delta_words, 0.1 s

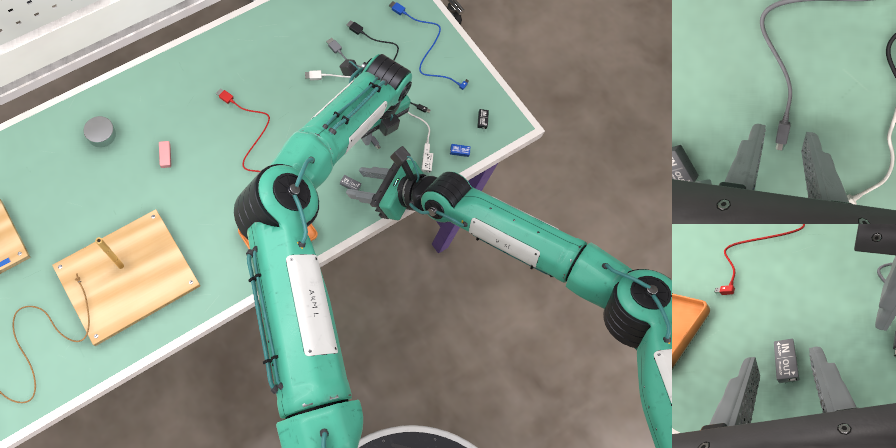R 94 1279 557, -70 60 38, 48 1 88, 44. L 126 1279 668, -1 100 1, 84 0 55, 33. Camera 2162, 3 94 34, 100 -4 0

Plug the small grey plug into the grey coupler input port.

R left 3 down 15 away 2 tipaway 0 L left 1 down 17 tipaway 0
